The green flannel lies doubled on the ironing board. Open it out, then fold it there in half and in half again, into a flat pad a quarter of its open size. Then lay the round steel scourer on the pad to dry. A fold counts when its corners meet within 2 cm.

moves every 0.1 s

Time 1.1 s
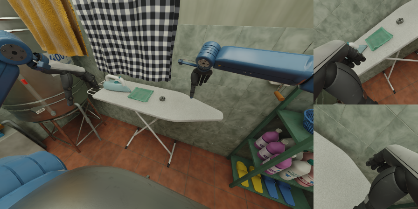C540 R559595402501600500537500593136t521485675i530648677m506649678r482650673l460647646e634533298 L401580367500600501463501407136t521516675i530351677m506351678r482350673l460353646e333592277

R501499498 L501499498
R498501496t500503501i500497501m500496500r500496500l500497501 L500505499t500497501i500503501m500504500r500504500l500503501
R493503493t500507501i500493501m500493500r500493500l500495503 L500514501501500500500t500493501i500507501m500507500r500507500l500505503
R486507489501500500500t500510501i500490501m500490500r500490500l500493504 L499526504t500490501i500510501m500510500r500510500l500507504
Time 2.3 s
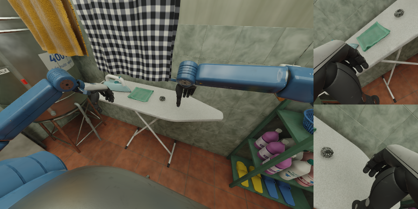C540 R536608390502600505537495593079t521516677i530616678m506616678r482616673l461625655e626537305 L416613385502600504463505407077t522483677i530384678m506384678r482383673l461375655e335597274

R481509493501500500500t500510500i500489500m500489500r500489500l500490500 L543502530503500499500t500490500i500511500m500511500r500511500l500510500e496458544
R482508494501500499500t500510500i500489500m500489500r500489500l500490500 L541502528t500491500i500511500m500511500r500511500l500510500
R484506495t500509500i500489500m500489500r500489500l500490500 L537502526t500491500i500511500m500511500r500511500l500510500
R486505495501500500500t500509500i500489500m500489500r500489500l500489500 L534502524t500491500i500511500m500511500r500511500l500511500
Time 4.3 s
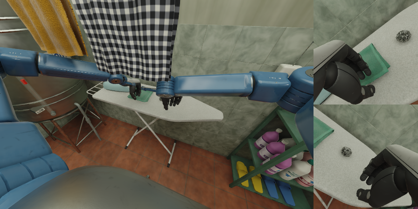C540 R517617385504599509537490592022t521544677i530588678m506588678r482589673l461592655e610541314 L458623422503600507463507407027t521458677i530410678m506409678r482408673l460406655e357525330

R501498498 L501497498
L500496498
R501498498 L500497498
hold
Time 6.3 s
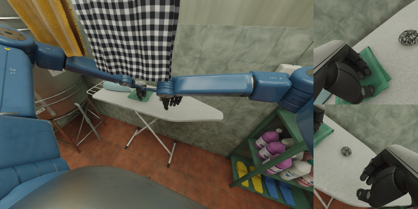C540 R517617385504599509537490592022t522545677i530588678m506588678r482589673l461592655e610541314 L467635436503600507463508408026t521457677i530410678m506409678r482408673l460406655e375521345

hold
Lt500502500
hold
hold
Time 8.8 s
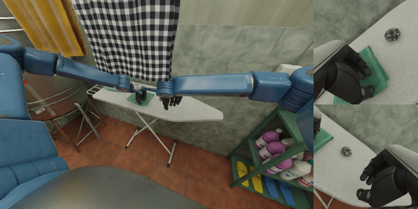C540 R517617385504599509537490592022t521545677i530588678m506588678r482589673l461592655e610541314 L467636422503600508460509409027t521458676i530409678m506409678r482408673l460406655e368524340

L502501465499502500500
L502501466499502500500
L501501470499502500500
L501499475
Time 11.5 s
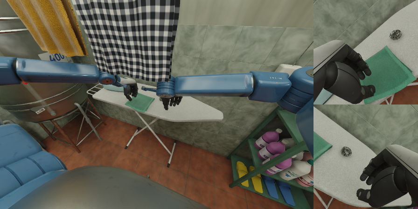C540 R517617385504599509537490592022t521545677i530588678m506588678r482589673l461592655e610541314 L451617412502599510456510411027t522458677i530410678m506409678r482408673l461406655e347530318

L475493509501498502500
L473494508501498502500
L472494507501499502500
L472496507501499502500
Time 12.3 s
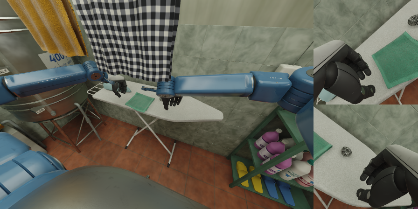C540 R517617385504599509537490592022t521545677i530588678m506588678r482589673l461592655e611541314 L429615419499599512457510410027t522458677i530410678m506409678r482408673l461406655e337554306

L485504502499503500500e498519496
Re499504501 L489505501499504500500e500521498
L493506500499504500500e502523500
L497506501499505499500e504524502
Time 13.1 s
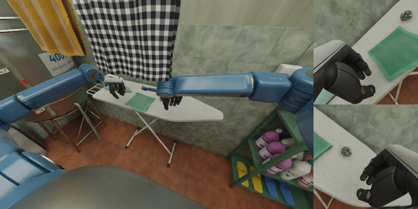C540 R517617385504599509537490592022t521545677i530588678m506588678r482589673l461592655e611541314 L425621421502600508445508417027t522458677i530410678m506409678r482408673l461406655e339577305

L510503500500506498500e510525507
L510503500500505498500e510523507
L509502500500505499500e510521507
L509501499500504499500e509517507
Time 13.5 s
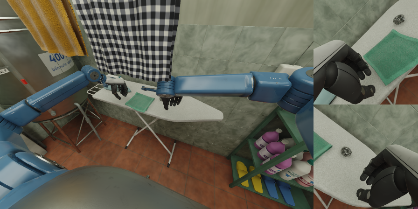C540 R517617385504599509537490592022t522545677i530588678m506588678r482589673l461592655e611542314 L429623422505600508438509422027t522458677i530410678m506409678r482408673l461406655e342586307

L508500499500504499500e508514506
L506500499e506510505
L503499499501501499500e505509503
Le503507501
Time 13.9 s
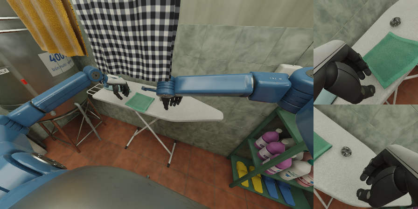C540 R517617385504599509537490592022t521545677i530588678m506588678r482589673l461592655e610542314 L431624422506600508435510424027t522458677i530410678m506409678r482408673l461406655e344589308

hold
L501498498500500500500
L501499498
hold
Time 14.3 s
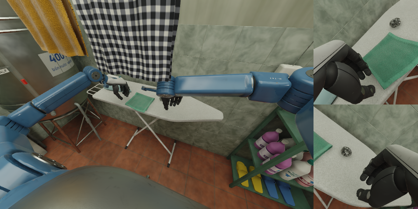C540 R517617385504599509537490592022t521545677i530588678m506588678r482589673l461592655e611542314 L432624422507599508435510425027t522458677i530410678m506409678r482408673l461406655e344590308

hold
R493501501501498500500 L501499498t500498500m500501500r500502500l500502500
R483503505501496500500 L503500497t500494498i500502499
R472506509502493500500 L505502496t500498500i500502500m500502500
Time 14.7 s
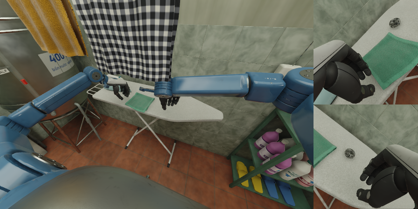C540 R512618387504599510533489594022t521545677i530588678m506588678r482589673l461592655e608542315 L432624422507599508435510424022t522454676i530411678m506410678r482410673l460407655e344590308

R463508512503491500500 L506503496
R458509514503491500500 L507503496
R456510514503490500500 L507503495t500501500
R455510515504490500500e467524512 L507504495
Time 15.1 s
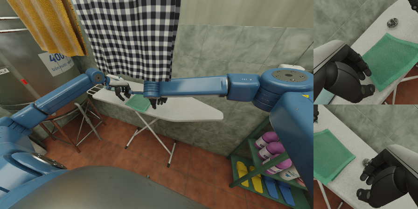C540 R494623393503599513519486597022t521545677i530588678m506588678r482589673l461592655e596545320 L435627420507600508435510424023t521456677i530411678m506411678r482410673l460408655e345591308

R455510515505490500500e471545510 L507504495e503505502
R458511514505490500500e474559506 L507504496e505508503
R463514513504490501500e476553503 L507505496e505508503
R472519509503494501500e477536502 L508511495
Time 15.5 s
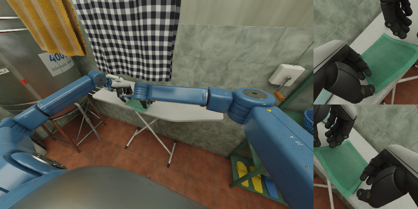C540 R476628400502598517505483598022t522545677i530588678m506588678r482589673l461592655e584564323 L438629419506600508435510424023t521456677i530411678m506411678r482410673l460408655e346593308

R482522506 L507516495
R491520502 L505516496
R496515500 L503511498
R499507499 L501505498
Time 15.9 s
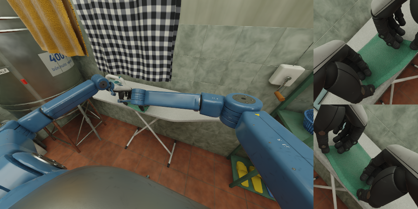C540 R472636401502598518505481598022t521545677i530588678m506588678r482588673l461592655e579570323 L440636419507599508435510424023t521456677i530412678m506411678r482410673l460408655e347596308

hold
hold
hold
R501501499 L501500498
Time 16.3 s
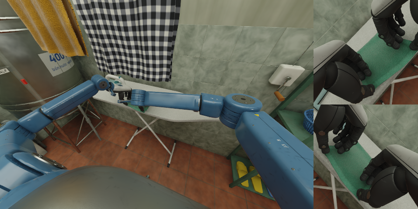C540 R472637401501598519505481598022t521545677i530588678m506588678r482588673l461592655e578571323 L440636419507599508435510424023t521455677i530411678m506411678r482410673l460408655e347596308

R501502499 L501500498
hold
Lt500501500
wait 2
R501501499 L500500499
Lm499500499
R501501499
hold
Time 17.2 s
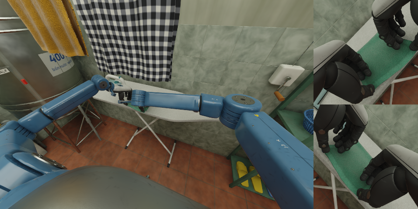C540 R472637401501598519505481598021t522545676i530588678m506588678r482588673l461592655e578571324 L440636419507599508435510424023t521455676i530411678m505411677r482410673l460408655e347597308

hold
Rt500501500i500498500m500498500r500498500l500498500 Lt500499500i500502500m500500501r500502500l500502500
Rt500504500i500495500m500495500r500495500l500494500 Lt500496500i500505500m501504501r500505500l500505500
Rm500495500r500495500 Ll501505500
Rt500505500i500495500m500495500r500495500l500494500 Lt500496500i500506500m500505500r500505500l501506500
Rt500505500i500495500m500494500r500495500l500494500 Lt500496500i500506500m500506500r500505500l500505500
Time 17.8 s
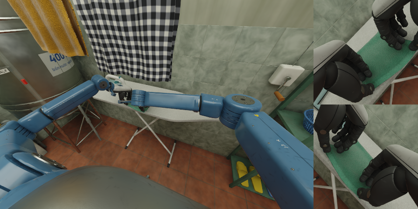C540 R472637401501598519505481598014t521548677i530583678m506583678r482583673l461586655e578571324 L440636419507599508435510424016t521452677i530416678m506414678r482415673l461413655e347597308

Rt500505500i500495500m500494500r500495500l500494500 Lt500496500i500506500m500506500r500505500l500505500
Rt500505500i500494500m500494500r500495500l500494500 Lt500495500i500507499m500506499r500505500l500505500
Rt500506500i500494500m500494500r500495500l500494500 L500501498t500495500i500508499m500507499r500505500l500505500
Rt500506499i500494499m500493499r500495500l501494500 Lt500495500r500505500l500505500
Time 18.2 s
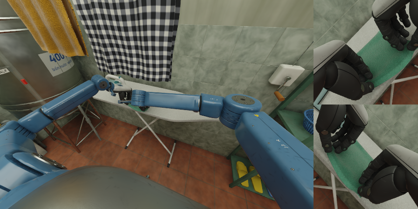C540 R472637401501598519505481598003t521553677i530577679m506577679r482577673l460578655e578571323 L440636419507599508435510425006t521449677i530422679m505420678r482422673l461420655e347597308

Rt500507499i500493499m500493499r500494500l501495500 Lt500494500i500507500m500506500r500505500l500505500
Rt500506499i500494499r500495500 Lt500493499i500507499m500503499r500505500l500505500
Rt500506500m500497499 Lt500495499i500503499r500505500l500505500
Rt500505499i500498499m500496498 L500501498t500493498i499504498m500505498
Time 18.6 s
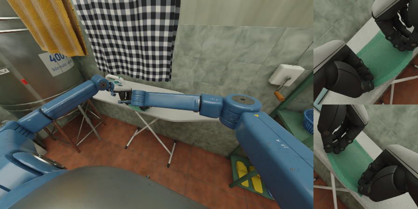C540 R472637402501598519505481598000t522555678i530572678m506574680r482571673l461573655e578571323 L440636419507599508435511425002t522447678i530426679m505422679r482428673l460426655e347597308

Ri500498499m500495498
Rt500506498i500497499 Lt500493498
hold
hold
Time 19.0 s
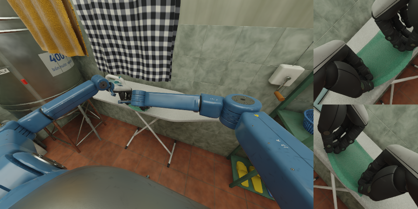C540 R472637401501598519505481598000t522556678i530572678m505572679r482570673l461573655e578571323 L440636419507599508435510425001t522447678i530426679m505422679r482430673l461428655e347597308

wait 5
L500500499
R500499499
hold
L499499498
Li500504499
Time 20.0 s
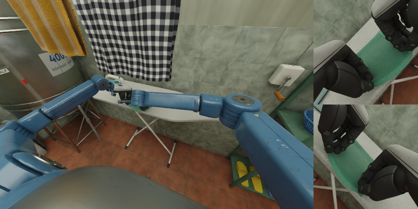C540 R472637401501598519505481598000t522556678i530571678m505572679r482570673l461573655e578571323 L440636419507599508435510425001t522446678i530426679m505423679r482430673l461428655e347596308

R501499498
L500500499
R501498499 L500498499
R501490500 L501490500
R502480501 L501481501
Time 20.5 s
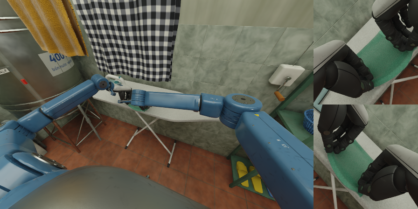C540 R472636401501598519505481598000t522557677i530571678m505572679r482570673l461573655e579570323 L440634419507599508435510424000t522446677i530426679m505425678r482430673l461428655e347596308

R502475502 L502476502
R502478502 L502476502
R501486501 L501485500
R501494499
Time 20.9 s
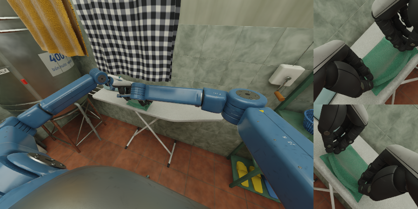C540 R473628403501598519505481598000t521557677i530572678m505571679r482570673l461573655e579565324 L440626420507599508435510424000t521445677i530426679m505426678r482430673l461428655e347593311

L500499499
hold
hold
hold
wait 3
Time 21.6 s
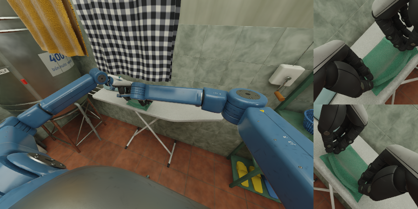C540 R473628403501598519505481598000t521557677i530572678m505571679r482570673l461573655e579565324 L441626420507599508435510424000t521445677i530426679m505426678r482430673l461428655e347594311

R504490504500501502500 L503490504500499498500
R507480511501503504500e504500499 L506480510499497496500
R513470519501505507500 L509471518499494493500
R516465524501506508500 L513466525499493491500
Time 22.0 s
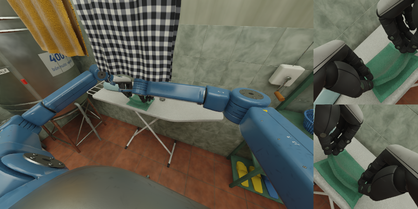C540 R475622406498598520509481598000t521557677i530572678m505571679r482570673l461573655e582564324 L442621423511599507438512422000t521445677i530426679m505426678r482430673l461428655e351595315

R519463531503507508500 L515466531500493490500
R520466534505507508500e505479500 L517467535501493490500
R522472537505506508500e505479500 L519472538501493491500
R523476539506506507500e502490500 L521476540501493491500
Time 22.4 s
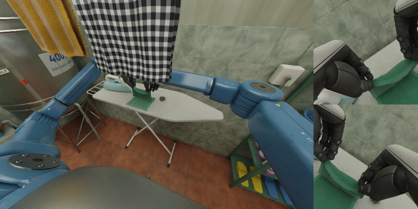C540 R483607423487596525522478595000t521557677i530572678m505571679r482570673l461573655e585556323 L450606440526596508450520416000t521445677i530426679m505426678r482430673l461428655e363600327

R524486541506506506500e497502501 L522487541502494492500
R524494542507506504500e494507501 L523495543503494493500
R524506542507506503500e491515501 L523506542504493494500
R523515541507506503500 L522515541504493494500
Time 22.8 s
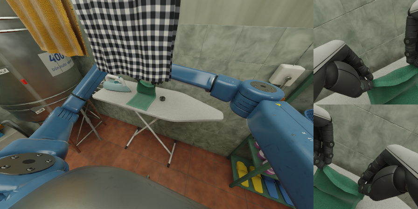C541 R493604442484593533531473591000t521557677i530572678m505571679r482570673l461573655e584557323 L460603459536593511460526412000t521445677i530426679m505426678r482430673l461428655e378604339

R521523539506506502500 L520524538504493496500
R518530535505506500500 L518531534505494498500
R515536530505505499500 L516537529505495499500
R513540526505503498500 L513541525504496499500
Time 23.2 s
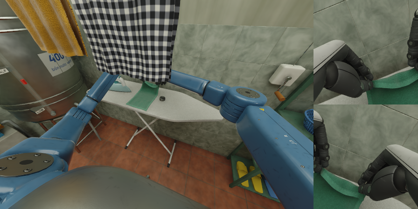C541 R501616458485591539538469587000t521557677i530572678m505571679r482570673l461573655e576565324 L468615475539591517467531411000t521444677i530426679m505426678r482430673l461428655e390610343

R510538520 L510539520504498500500
R508534515503501499500 L507536516
R505528510 L505529511502499500500
R504521507 L503522507
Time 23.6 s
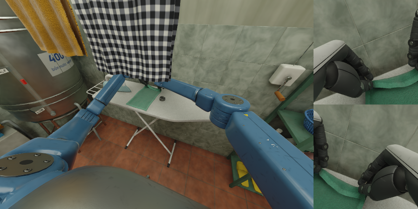C541 R504631467487590541539467586000t521557677i530572678m505571679r482570673l461573655e568572323 L471630483539590520469533411000t521444677i530426679m505426678r482430673l461428655e398614345

R501511503 L502513503
R501503499
L500499498
hold
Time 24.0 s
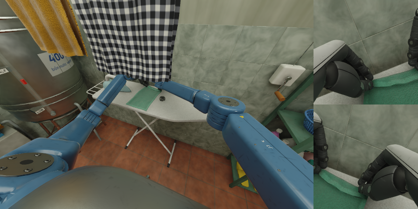C541 R505635468487590542539466585000t521557677i530572678m505571679r482570673l461573655e566574323 L472634484539590521469534411000t521444677i530426679m505426678r482430673l461428655e399615344

hold
hold
R499499498
hold
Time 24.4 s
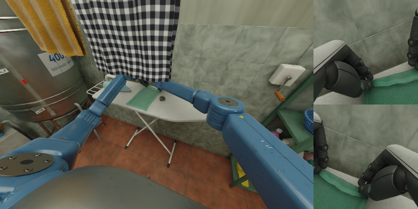C541 R504635468487590542539465585000t521557677i530572678m505571679r482570673l461573655e566574323 L472634485539590521469534411000t521444677i530426679m505426678r482430673l461428655e399616344

R500498497
hold
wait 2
Rt500503499i499499500m500499499r500501500l499501500 Lt501497499i500503499m501499500r500499500l500498500
Rt500498499i500506500m500505499r500507500l499507500 Lt501502499i500497499m500495500r499493500l499492500
